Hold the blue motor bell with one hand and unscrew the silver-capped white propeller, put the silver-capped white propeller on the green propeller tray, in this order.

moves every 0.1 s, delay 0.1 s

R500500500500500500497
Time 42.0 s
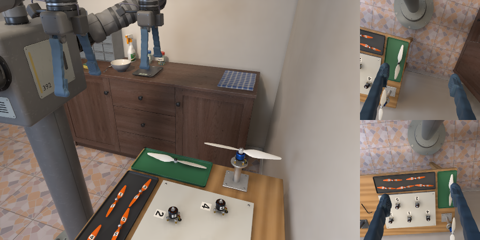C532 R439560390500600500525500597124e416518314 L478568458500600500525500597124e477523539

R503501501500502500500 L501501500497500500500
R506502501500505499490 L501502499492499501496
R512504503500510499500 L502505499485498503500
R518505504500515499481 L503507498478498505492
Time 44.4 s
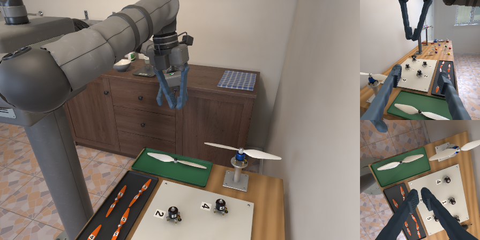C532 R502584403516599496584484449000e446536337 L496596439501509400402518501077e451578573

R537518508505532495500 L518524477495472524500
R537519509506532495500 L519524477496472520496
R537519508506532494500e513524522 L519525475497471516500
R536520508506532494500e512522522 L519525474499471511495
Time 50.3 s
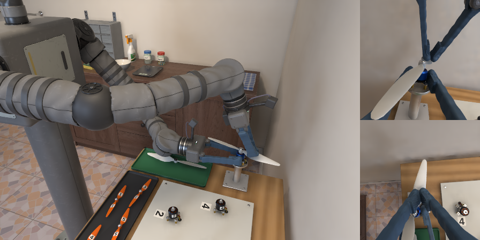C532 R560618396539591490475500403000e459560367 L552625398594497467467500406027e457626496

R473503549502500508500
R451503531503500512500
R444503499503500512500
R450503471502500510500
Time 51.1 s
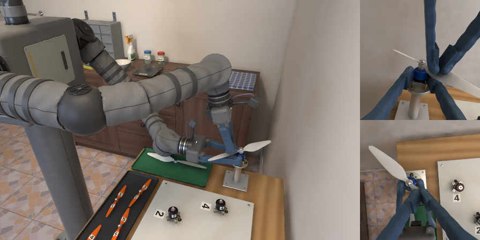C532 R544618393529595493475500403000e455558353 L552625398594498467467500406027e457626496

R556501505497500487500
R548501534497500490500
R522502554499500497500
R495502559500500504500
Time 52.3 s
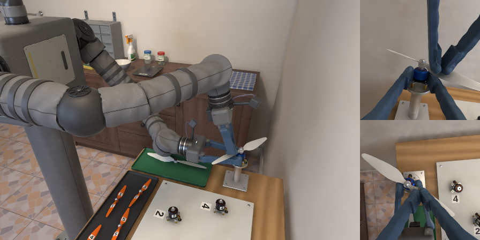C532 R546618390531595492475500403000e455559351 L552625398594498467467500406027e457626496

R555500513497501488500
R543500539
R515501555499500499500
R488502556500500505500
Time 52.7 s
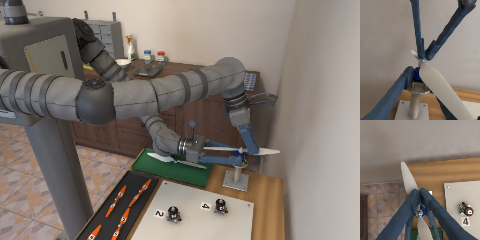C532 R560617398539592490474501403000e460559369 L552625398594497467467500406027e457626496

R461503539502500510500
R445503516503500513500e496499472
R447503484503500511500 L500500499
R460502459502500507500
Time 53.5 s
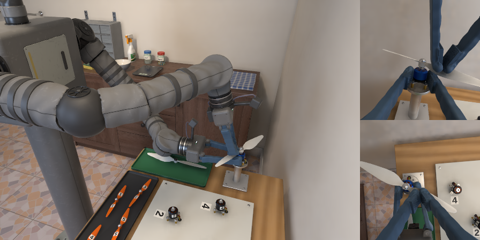C532 R545618391530595492475500403000e455558352 L552625398594498467467500406027e457626496

R553500520497501489500
R540500542497500492500
R523501539
R512501522
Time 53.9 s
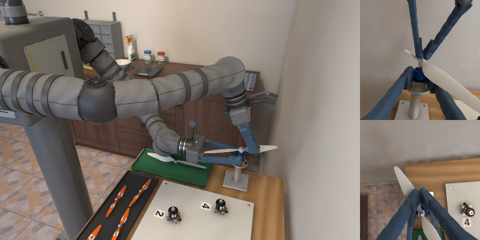C532 R561617396540591490475500403000e459559365 L552625398594497467467500406027e457626496

hold
hold
hold
hold
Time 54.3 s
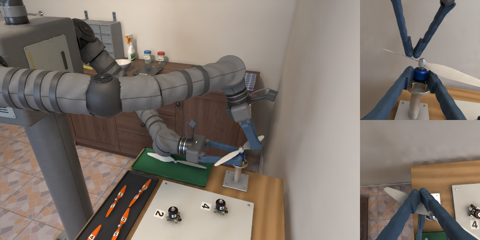C532 R563618400541590489475500403000e460559372 L552625398594497467467500406027e457626496

hold
hold
R501499500
hold
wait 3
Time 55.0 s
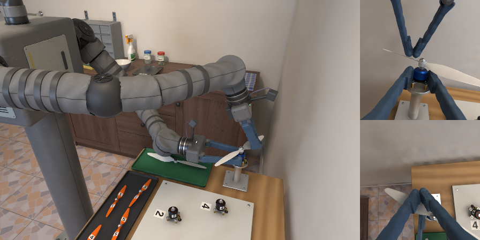C532 R563617400542590489475500403000e460559372 L552625398594497467467500406027e457626496

R485500518501500505500
R468501532503500510500
R449501528503500513500
R441502505503501514500e494499462
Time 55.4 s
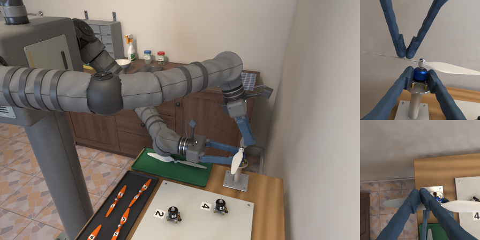C532 R557617406536593491475500403000e460559373 L552625398594497467467500406027e457626496

R448503474503501511500
R465502453
R496502443500500500500
R523502447498500493500
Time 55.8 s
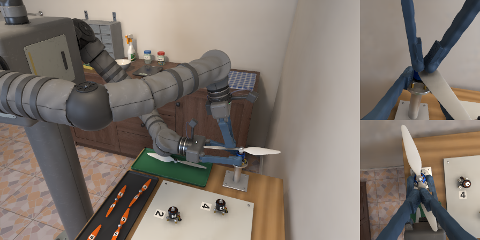C532 R542617399527596493474500403000e457558357 L552625398594498467467500406027e457626496

R547501469497500489500
R557501495496500487500
R549501527497500490500
R531502550498500495500
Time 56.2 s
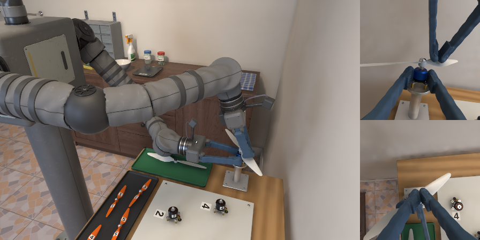C532 R556617389538592490475500403000e456559356 L552625398594498467467500406027e457626496

R500503556500500502500
R474504550502500508500
R452505527503500512500
R443504501504500513500
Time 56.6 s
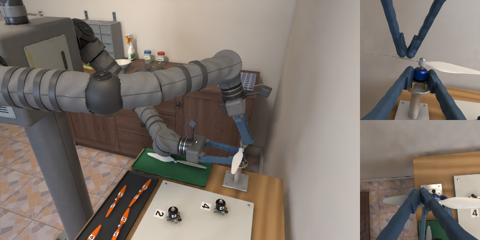C532 R554617407533594491475500403000e460558371 L552625398594497467467500406027e457626496

R453504470502501510500e488503444 L500500499
R471503450501500505500
R503502444499500497500
R530501450498500491500 L500500500
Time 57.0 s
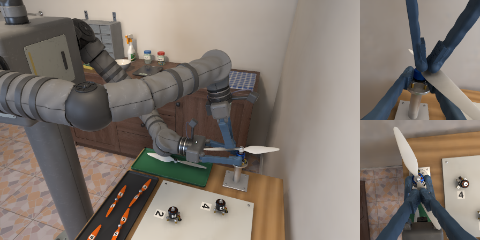C532 R542617395527596493475500403000e456558353 L552625398594498467467500406027e457626496

R551501475497501487500
R559501503497501487500
R546501534
R524502553499500496500
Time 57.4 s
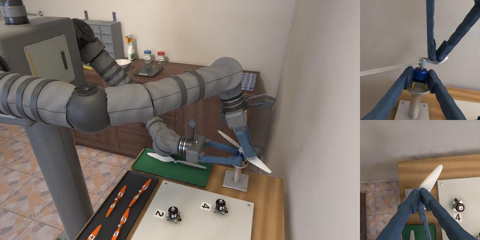C532 R559617393539592490474501403000e458560363 L552625398594497467467500406027e457626496

R493502554500500503500
R467503545502500509500
R450503520503500513500
R443503493503500513500 L500500499
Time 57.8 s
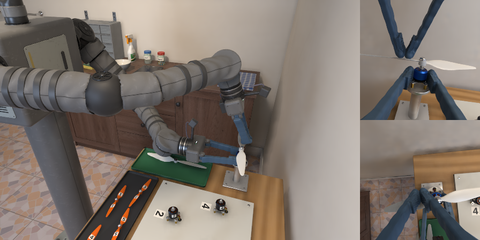C532 R552617408532594492475500403000e460558370 L552625398594497467467500406027e457626496

R458502462e487503442
R477502446501500503500
R505501445499500496500
R526499455498500492500 L500500500
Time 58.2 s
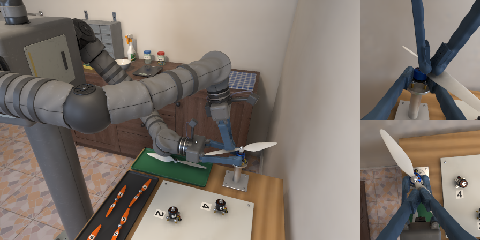C532 R542618393527596493474500403000e455559352 L552625398594497467467500406027e457626496

R537499474497500490500
R539499488497500491500
R534498500498500492500
R528498507498500493500
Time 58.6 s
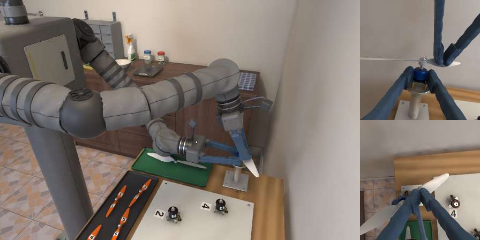C532 R553617387536593491475500403000e455560353 L552625398594497467467500406027e457626496

R520499508
R513498508499500496500
R507494506
R502488504500500499536
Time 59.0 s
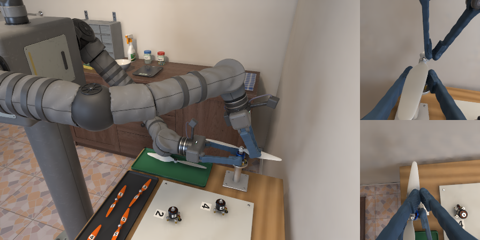C532 R560617389541591489475500403000e458560361 L552625398594497467467500406027e457626496

R497484506500500501500
R491482510501500503500
R486486515501500505500
R482492518501500506500
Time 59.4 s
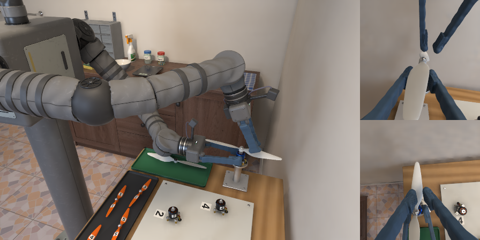C532 R558612392539591490475500403026e458558361 L552625398594497467467500406027e457626496

R483498517501500506500
R486502513
R492503507501500503500
hold
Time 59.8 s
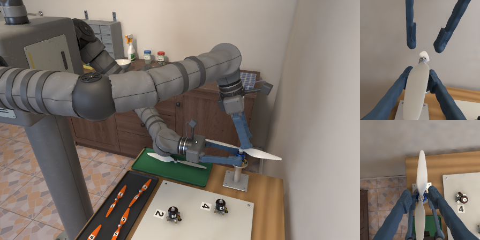C532 R553611397534594491475500403036e458555362 L552625398594497467467500406027e457626496

R499501501
hold
hold
R500503500500505500500
R500505499500510500500
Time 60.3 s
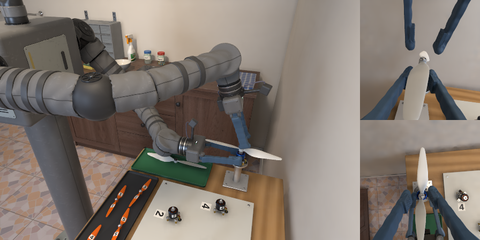C532 R552611398533594491474500403036e458555363 L552625398594497467467500406027e457626496

R500508499500514500500
R500508499500515500494
R499510500500511500500
R500511499
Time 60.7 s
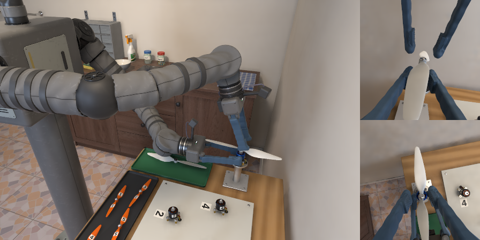C532 R553614397531594486460500408036e459556366 L552625398594497467467500406027e457626496

R500510500
R500507500
hold
hold
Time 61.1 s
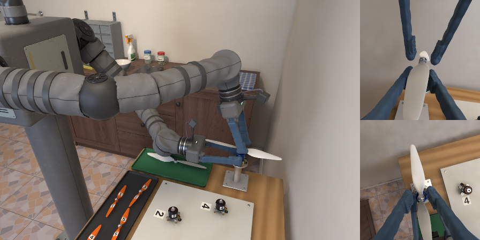C532 R552617397531594485457500410030e459558367 L552625398594497467467500406027e457626496

hold
R500500500500500500470
hold
hold
hold
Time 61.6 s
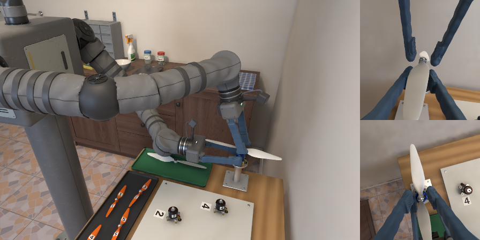C532 R552617397531594485457500410017e459558367 L552625398594497467467500406027e457626496

hold
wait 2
R500498501
R500496501
R500492501
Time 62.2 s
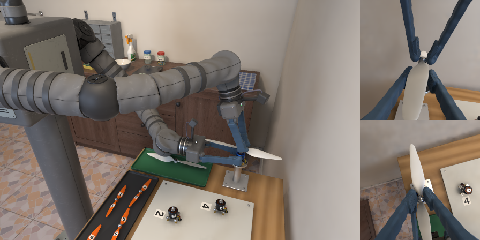C532 R552617397531594485457500410013e459558367 L552625398594497467467500406027e457626496

R500489501
R501492500
R501496500
hold
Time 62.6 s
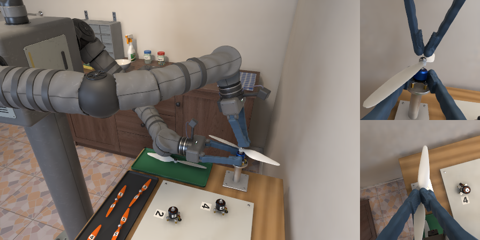C532 R552614397531594485457500410000e459556367 L552625398594497467467500406027e457626496

hold
hold
R500500500500500500532
hold
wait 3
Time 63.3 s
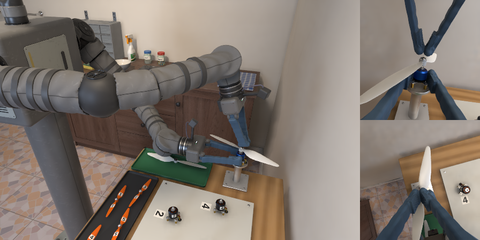C532 R552613397531594485457500410015e459556367 L552625398594497467467500406027e457626496

hold
R500501500500503500500
R500502499500509500500
R499503499500516500500
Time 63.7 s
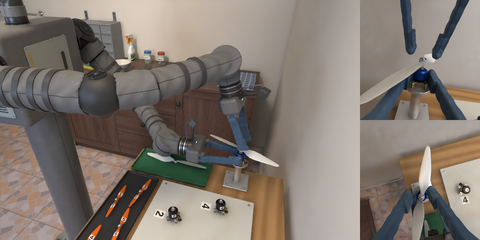C532 R552614397530594485455500411032e460556368 L552625398594497467467500406027e457626496

R499505498500520500500e503494518
R499507499500519500500
R500508499499514499500
R500508499499509500500
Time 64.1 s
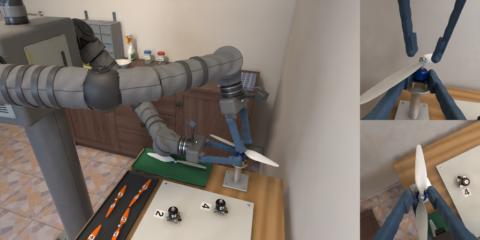C532 R552615397527594480439500421032e460555372 L552625398594497467467500406027e457626496

R499506498500504500500
R500504499
hold
hold
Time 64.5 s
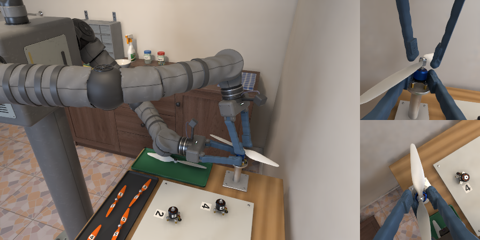C532 R552618397525594477433500426032e461556375 L552625398594497467467500406027e457626496

hold
R500500500500500500468
hold
hold
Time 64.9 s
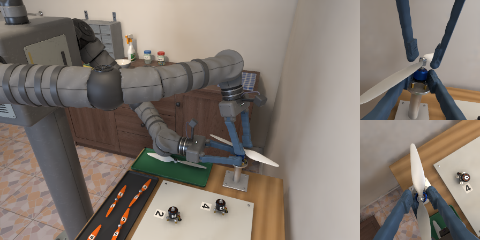C532 R552618397525594478433500425025e461556375 L552625398594497467467500406027e457626496

hold
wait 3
R500499500
R500498500
R500496500
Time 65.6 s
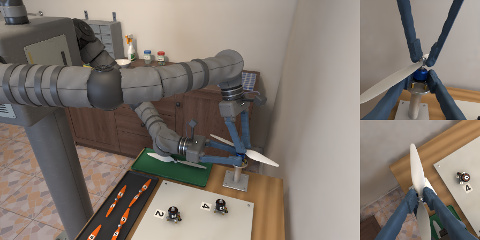C532 R552618397525594478433500425014e461556375 L552625398594497467467500406027e457626496

R500493500
R500490500
R500489500
hold
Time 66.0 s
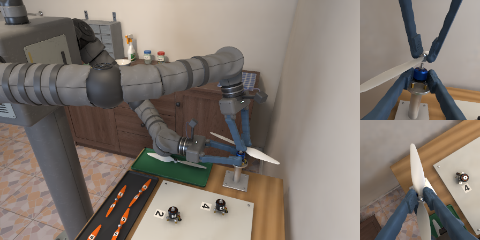C532 R552615397526594478433500425014e461554375 L552625398594497467467500406027e457626496

R499496500
R499499500
hold
hold
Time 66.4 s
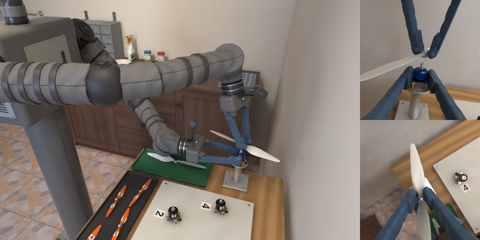C532 R552614397525594478433500425014e461553374 L552625398594497467467500406027e457626496

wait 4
R500497500 L500500500500500500533
R500493500
R500490500
R500489500 L499500500
R500489500 L494500502
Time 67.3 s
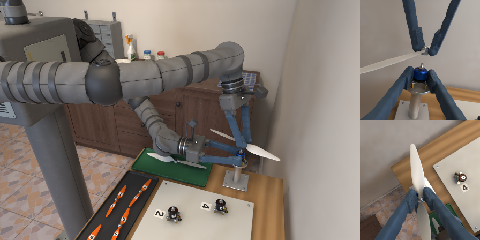C532 R552611397525594478433500425014e460552374 L552625398594497467467500406029e457626496

R500489500 L487500505
R500489500 L477500511
R498490500 L470499517
R489491502500499500500 L467498523
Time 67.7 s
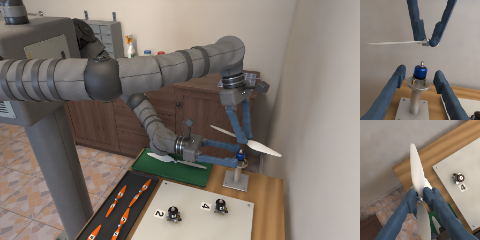C532 R552608397526594478433500425014e460550374 L548625399594498467467500406060e455627498

R478493505500497500500 L469496529
R460496509500494500500 L476495535
R444500512500492501500 L483495539
R434506514500490501500 L491495542
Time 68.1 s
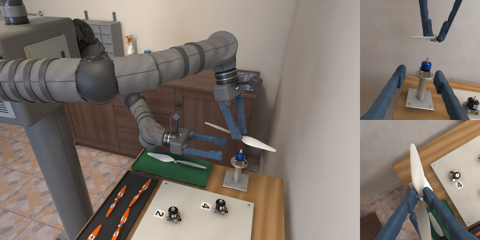C532 R546605398527594478436501423014e459548366 L538624409594498467467500406060e449631509

R432511514500490502500 L497494543
R433518514500490502500e487511462 L503494544
R434525514500490502500 L507495544
R438533513500490502500 L510495544
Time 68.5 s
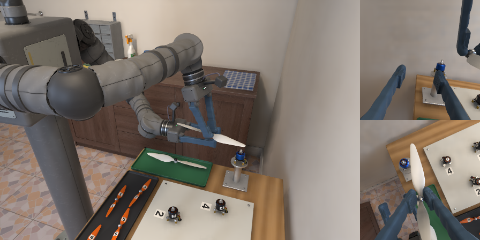C532 R521609404530594481447500415014e453550347 L536622425594498467467500406060e446629527

R443540512500490501500e491519480 L511496543
R451549511500490501500e493520485 L511496540
R459555509501490501500e494524489 L510497535
R470557507501490502500e495526493 L508498527
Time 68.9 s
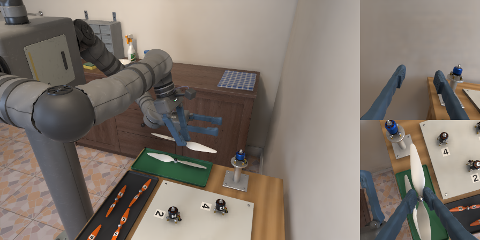C532 R502623409532593485457500410014e450557341 L540621440594498467467500406060e445624539

R481552505501491501500e497520496 L507499520
R490542503500493501500e498515499 L504499511
R495530502500495500500e499512500
R498518501
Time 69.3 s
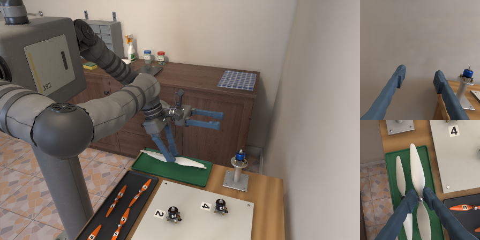C532 R496640410532594488466500406014e449563340 L542620446594497467467500406060e445622543

R499508500
hold
L500500500
hold
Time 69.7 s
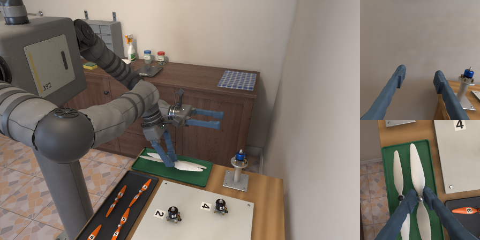C532 R495644410532594489468500405014e449564340 L542620446594497467467500406060e445622543

hold
R499507501500501500500
R497513502500502500500
R497517502
R498516501e501504504
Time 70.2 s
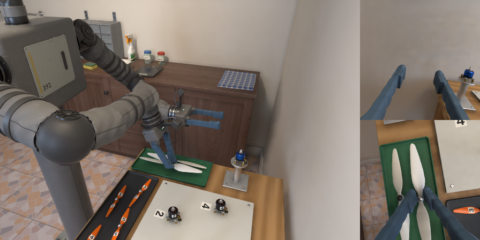C532 R495646411532594488466500406014e449566341 L542620446594497467467500406060e445622543

R499512501e502498503
R500508500e502495503
R500504500e501496502
R500502500500500500510e501498501
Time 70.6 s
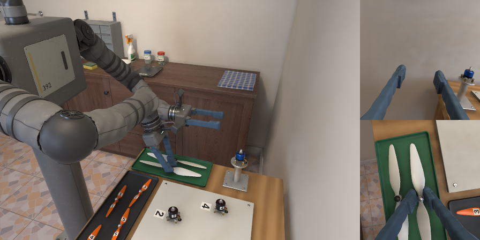C532 R494650411532594488466500406014e450566342 L542620446594497467467500406060e445622543

hold
hold
hold
hold
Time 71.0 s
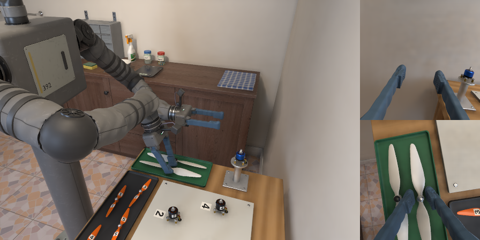C532 R495650411532594488466500406024e450566342 L542620446594497467467500406060e445622543

hold
R500493500
R500485500500500500516
R498471501
R495459502500500500522
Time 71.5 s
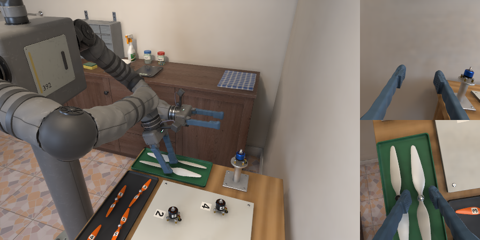C532 R494646411532594488466500406040e450563342 L542620446594497467467500406060e445622543

R492449503
R489446503
R487450504
R487459504
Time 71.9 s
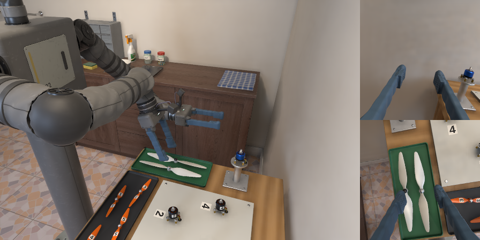C532 R492631412533594488466500406060e450554341 L542620446594497467467500406060e445622543

R490474503
hold
hold
R500499500
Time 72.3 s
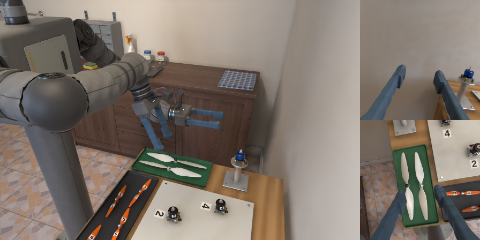C532 R489622413533594488466500406060e449547340 L542620446594497467467500406060e445622543

hold
hold
hold
hold
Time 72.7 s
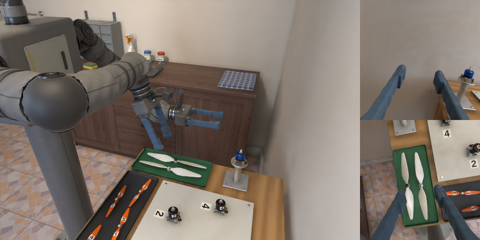C532 R489622413532594488466500406060e449547340 L542620446594497467467500406060e445622543

hold
hold
hold
hold
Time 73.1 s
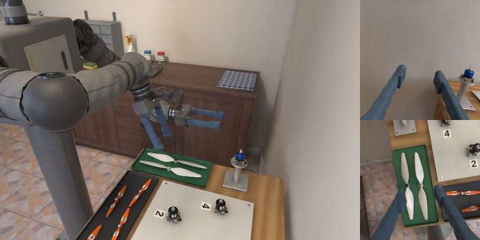C532 R489622413532594488466500406060e449547340 L542620446594497467467500406060e445622543

done
